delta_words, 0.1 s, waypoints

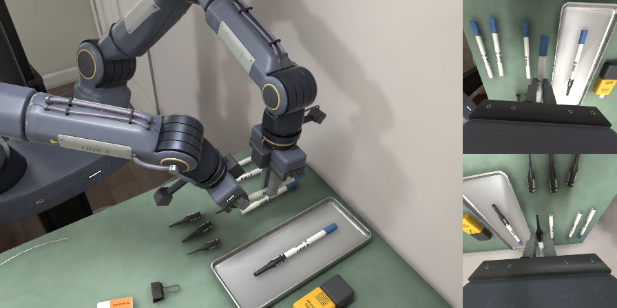R 10 628 518, 41 88 24, -49 0 87, 14. L 69 630 552, -9 99 -5, 50 0 -87, 11. Camera 728, -1 70 72, 100 1 0

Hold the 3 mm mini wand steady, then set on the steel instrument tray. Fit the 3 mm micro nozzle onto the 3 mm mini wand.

R right 7 up 1 away 4 tipright 1 close 14 L left 3 near 2 tipaway 0 close 11
